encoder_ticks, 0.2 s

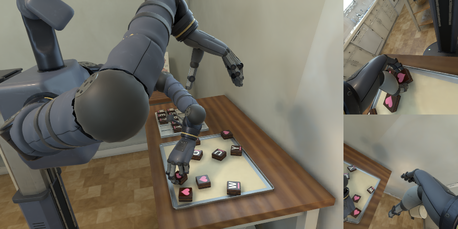R joints 116 42 -76 111 -96 99 -113, 489 -142 407, 0 0 -100, 100 0 0, 96, tips 15 -12 123, 21 106 124, 4 106 125, -13 107 122, -28 104 102. L joints 73 24 -92 98 107 -64 -65, 383 -18 41, 0 0 -100, 65 76 0, 38, tips 15 -20 124, 24 -73 126, 6 -74 126, -10 -40 61, -21 -40 55. Torso joints 718. Camera 374 -742 601, 1 91 -41, 99 -5 -10
3362,2525,1181,3306,957,3170,764,96,15,-12,123,21,106,124,4,106,125,-13,107,122,-28,104,102,2880,2326,998,3168,3261,1316,1309,38,15,-20,124,24,-73,126,6,-74,126,-10,-40,61,-21,-40,55,718

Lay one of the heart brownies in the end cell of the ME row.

3364,2524,1181,3305,958,3171,764,96,15,-12,123,21,106,124,4,106,125,-13,107,122,-28,104,102,2910,2367,1002,3214,3279,1317,1337,23,15,-24,124,24,-70,125,6,-71,125,-10,-41,61,-21,-40,55,718
